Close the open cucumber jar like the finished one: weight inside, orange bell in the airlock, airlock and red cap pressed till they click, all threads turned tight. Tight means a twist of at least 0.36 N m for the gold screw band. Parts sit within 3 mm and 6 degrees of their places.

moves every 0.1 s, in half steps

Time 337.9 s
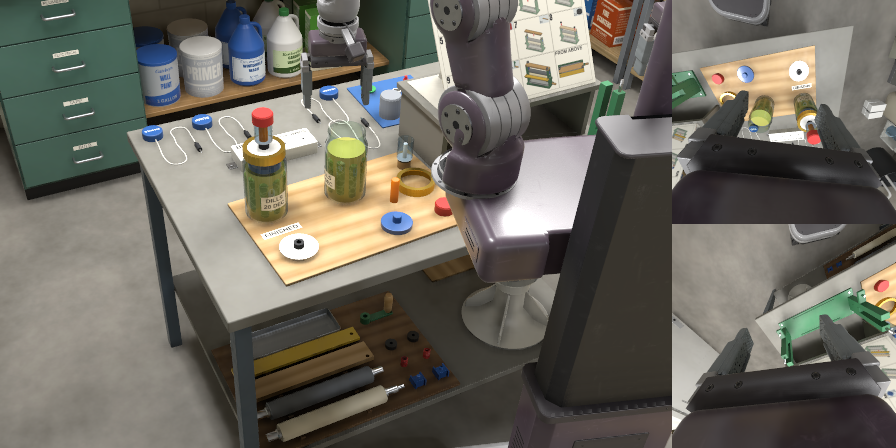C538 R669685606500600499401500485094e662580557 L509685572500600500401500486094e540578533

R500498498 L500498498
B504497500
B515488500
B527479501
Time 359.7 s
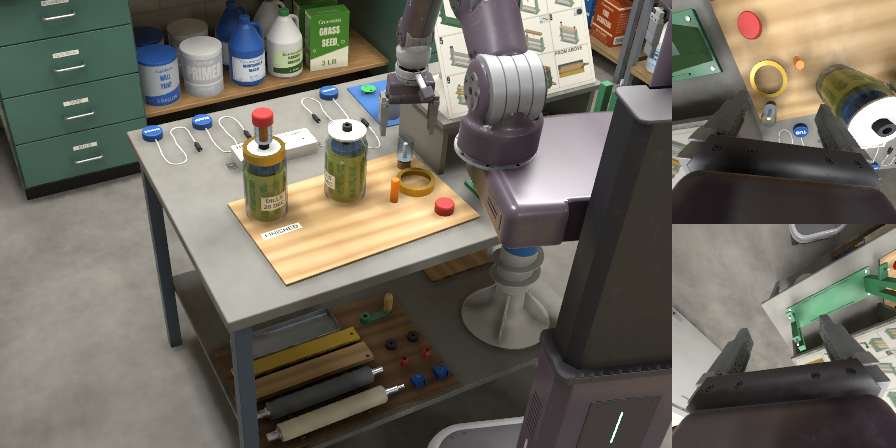C538 R679685625500600499401500485094e672580575 L549739630500600500400500491094e557621593

L536600511
L530600512502502500500
L525590508502504500500
L519574505
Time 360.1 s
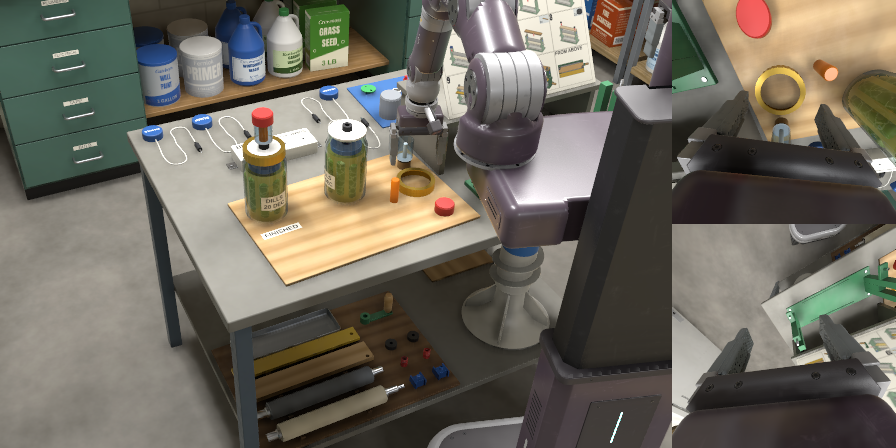C538 R679685625500600499401500485094e672579575 L555758633500600499400500493094e561640598

L512554503502502499500
L504536501
L500518500502502500500
hold
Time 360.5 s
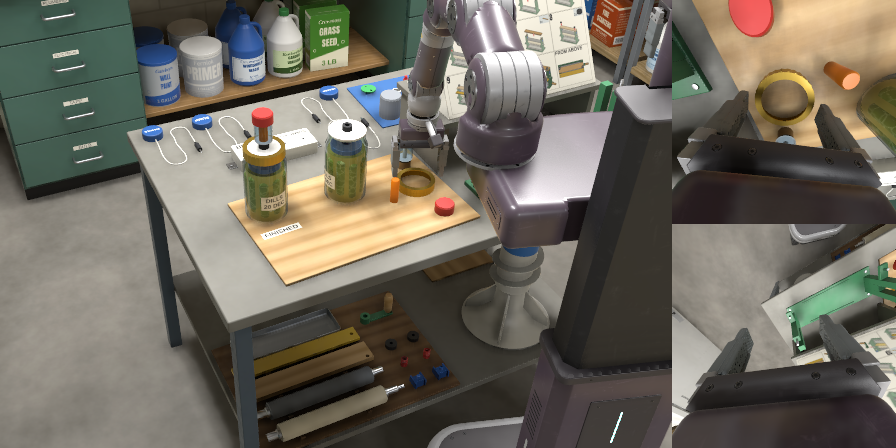C538 R679685625500600499401500485094e672579575 L557766633500600500400500494094e562648599

L500498498500500500500
hold
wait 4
L497500497
hold
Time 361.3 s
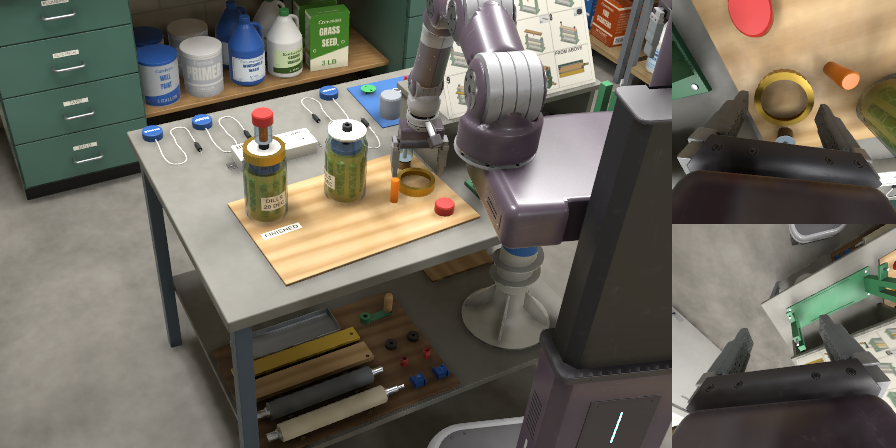C538 R679685625500600499401500485094e672580575 L557766633500600500400500494094e562648599

hold
L500498498
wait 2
L500508500
L498518501
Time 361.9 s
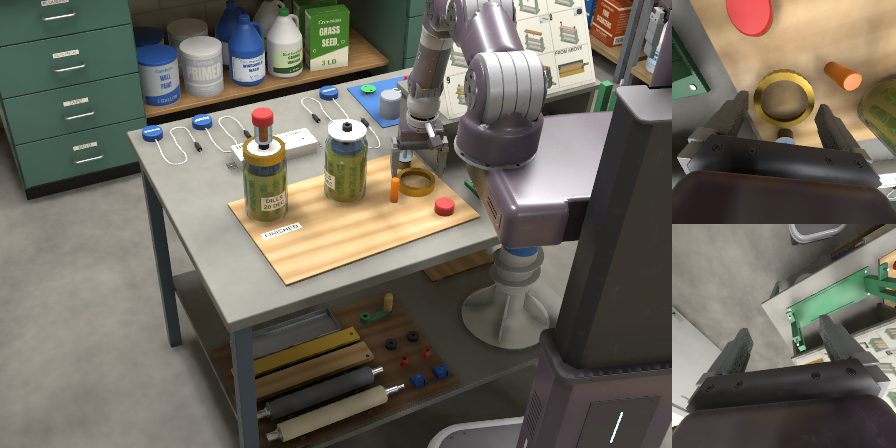C538 R679685625500600499401500485094e672580575 L556768633500600500400500494094e562649599

L498526500
L500530500
L500522500
L500510498
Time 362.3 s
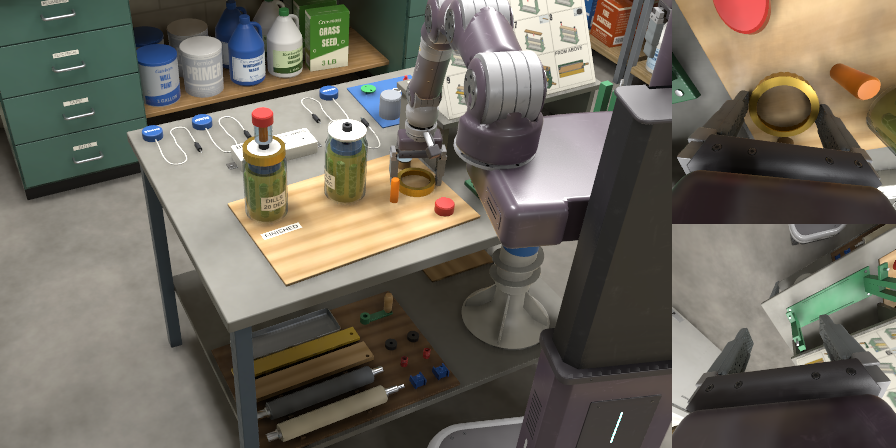C538 R679685625500600499401500485094e672580575 L556774634500600500400500494094e562655599

L500504498
hold
hold
L499498498500500500477
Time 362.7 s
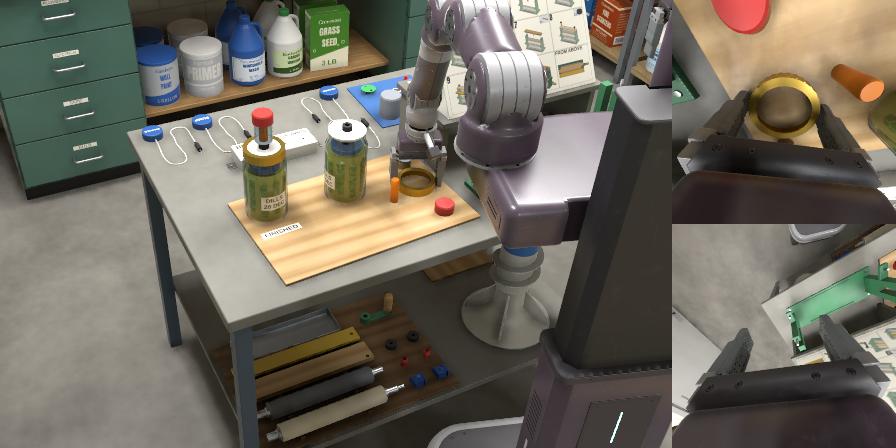C538 R679685625500600499401500485094e672580575 L556774634500600500400500494093e562656599

hold
hold
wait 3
L499480498500486500500
L497456495500472500500
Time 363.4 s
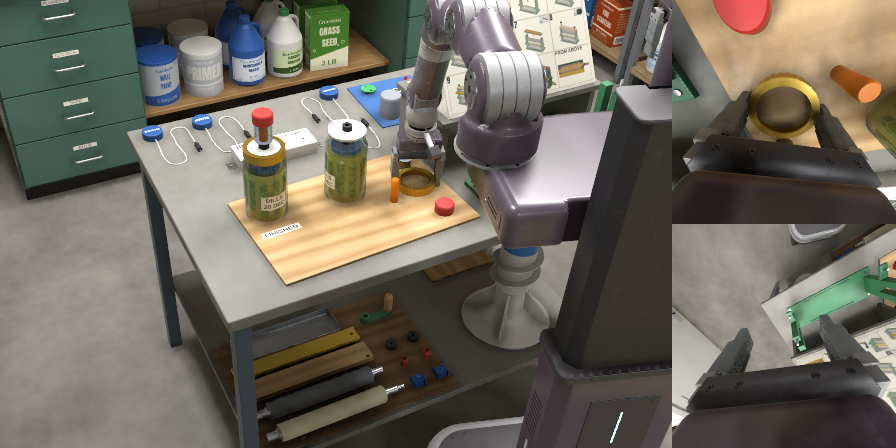C538 R679685625500600499401500485094e672580575 L556773634500600500401500490088e562655599

L491430494500468500500
L485414488500468500500
L481404485500468500500
L477402484498468500500
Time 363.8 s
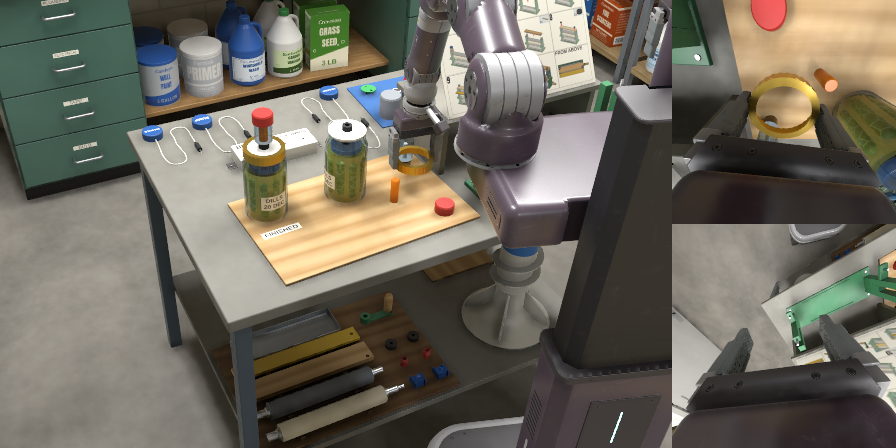C538 R679685625500600499401500485094e672580575 L554758632500600501405500469088e560637597

L473402485498468500500
L469404486498466500500
L460408486498466500500
L450414485498468500500
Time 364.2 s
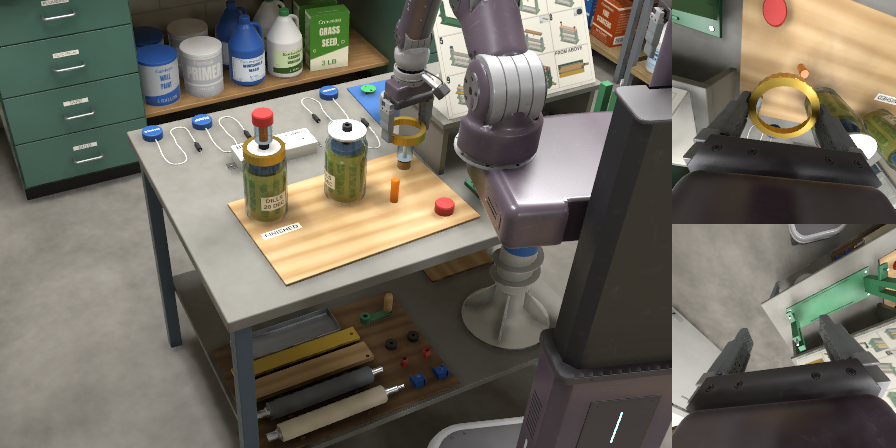C538 R679685625500600499401500485094e672580575 L547737629500600501416500446088e556619591

L434426485498468500500
L421440486500468500500
L411460485500466500500
L408480487498468501500
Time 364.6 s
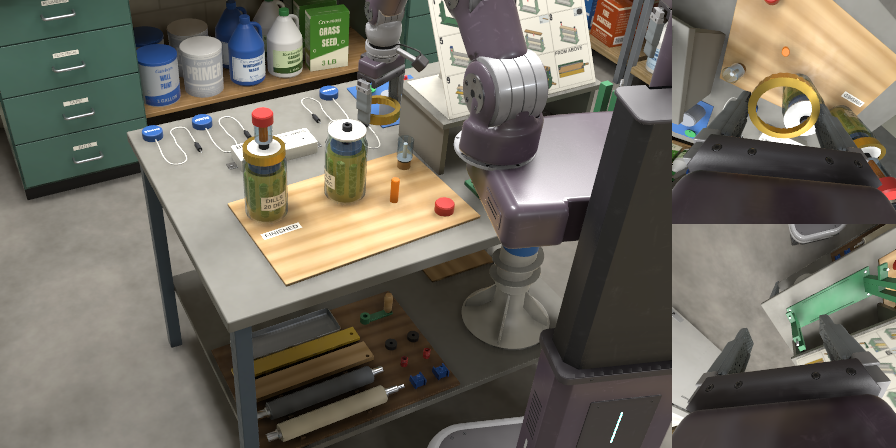C538 R679685625500600499401500485094e672580575 L530722626501600501434501425088e547611585

L420500490500468502500
L438518490500468502500
L462524494500476502500
L484522496500484500500
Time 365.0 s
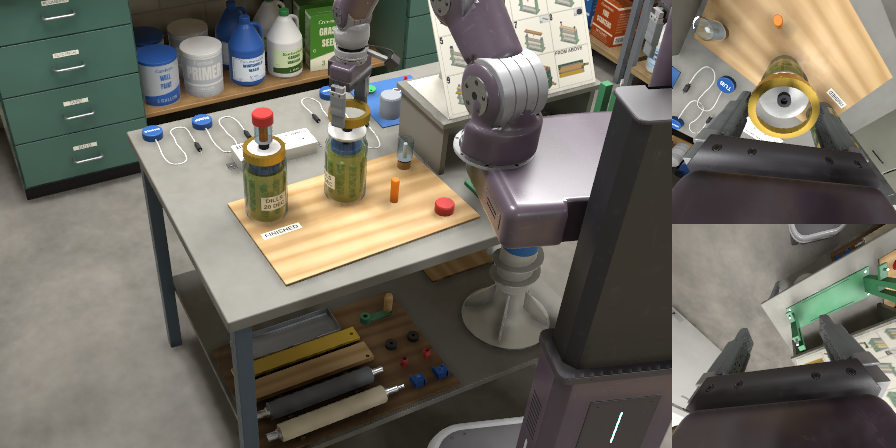C538 R679685625500600499401500485094e672580575 L517724625500600500451500413088e539615584

L497512497502492500500
hold
hold
hold
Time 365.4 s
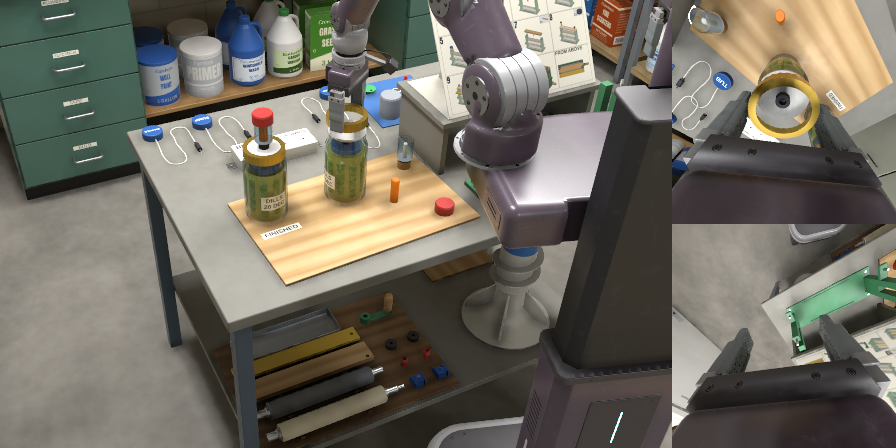C538 R679685625500600499401500485094e672580575 L515726625500600501455501411088e539616584

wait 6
L502496499
hold
hold
hold
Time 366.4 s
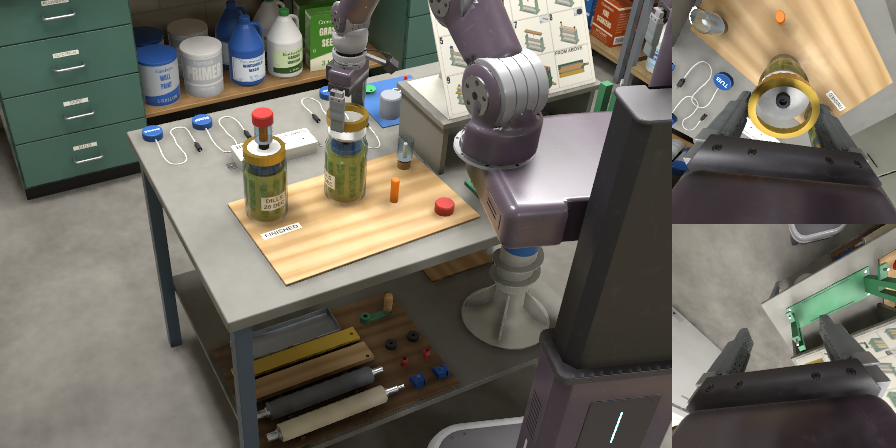C538 R679685625500600499401500485094e672580575 L516726625500600500455500411088e539616584

L500512500
L502524500
L502526499
L500520498
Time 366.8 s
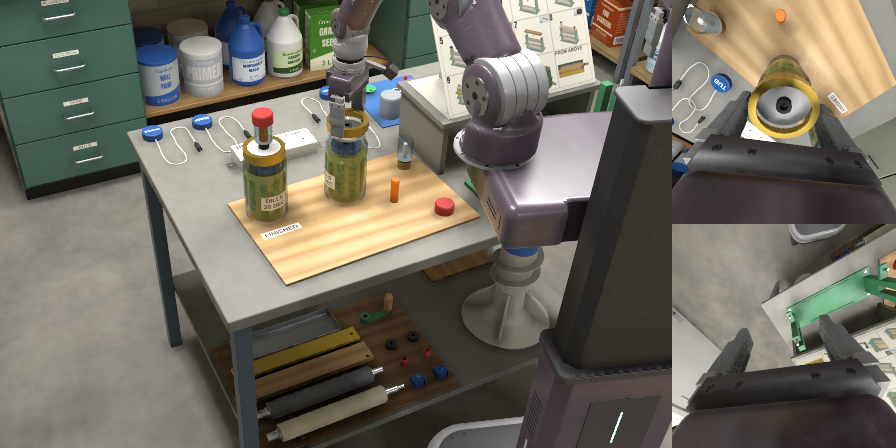C538 R679685625500600499401500485094e672580575 L516730625500600500455500411088e538620585

L500514498
L500506498
L500502498
hold
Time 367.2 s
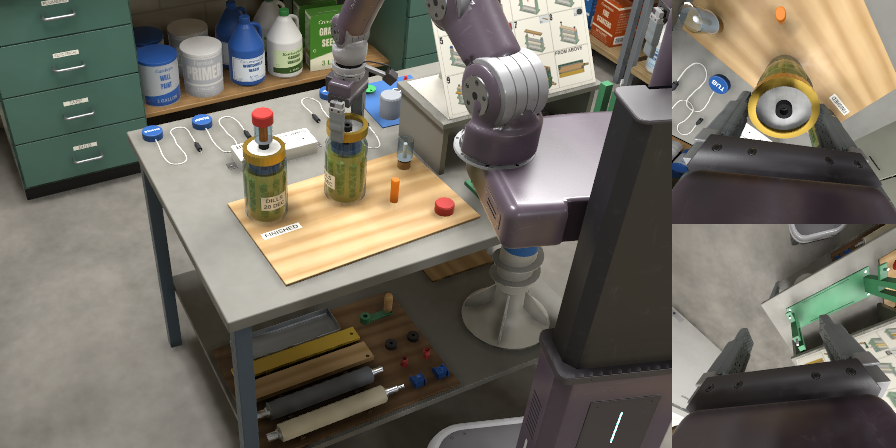C538 R679685625500600499401500485094e672580575 L516733625500600501455501411088e538621586

hold
L502504499
L502508499500506500500
L500506498500542500500
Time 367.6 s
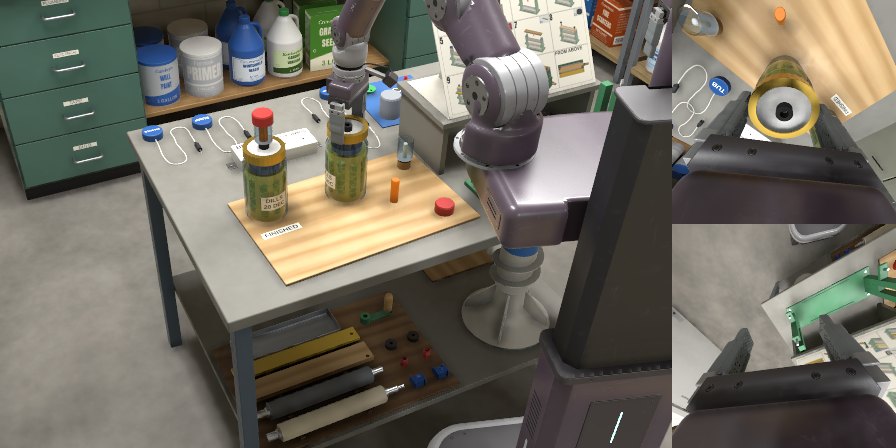C538 R679685625500600499401500485094e672580575 L516734625500600501450501413088e538622586

L499502496500580502500
L499502498500598502500
L500502498498602501500
L500502498500602500500
